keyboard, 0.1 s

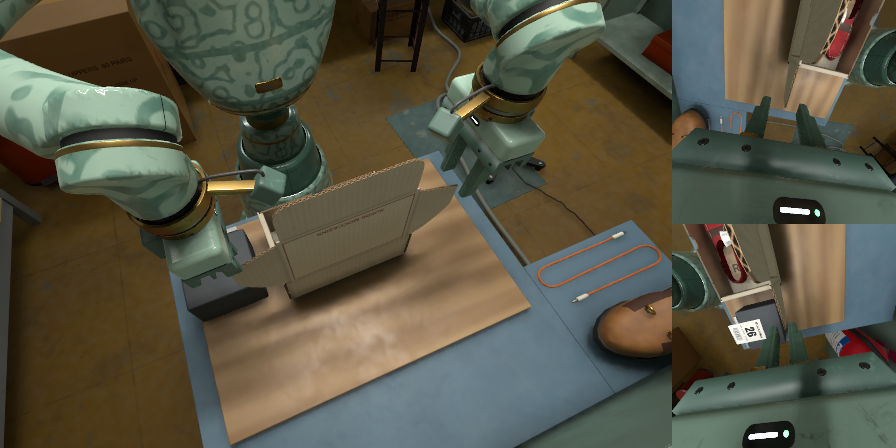R -139 394 172, 6 100 3, 38 0 -93, 14. L 157 394 292, -7 100 -3, -38 0 93, 37. Base. Camera 635, -2 87 49, 100 2 0

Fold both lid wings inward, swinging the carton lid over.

R> d1 f2 z3 L> f2 w1 x20
